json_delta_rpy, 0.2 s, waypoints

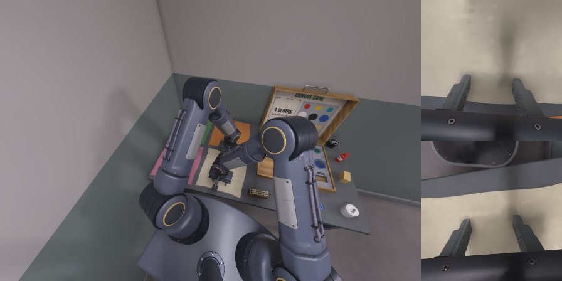R 296 104 19, 0 0 -100, -15 99 0, 58. L 463 126 19, 0 0 -100, -15 99 0, 58. Base. Head 26 54. Camera 39 33 775, 52 25 -81, 44 -90 0

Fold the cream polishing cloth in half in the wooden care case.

{"right": {"position": {"x": 0.2, "y": -0.3, "z": -2.1}}, "left": {"position": {"x": 0.4, "y": 0.3, "z": -2.4}}, "base": {"forward": 0.0, "left": 0.1, "turn_left": 0.0}}
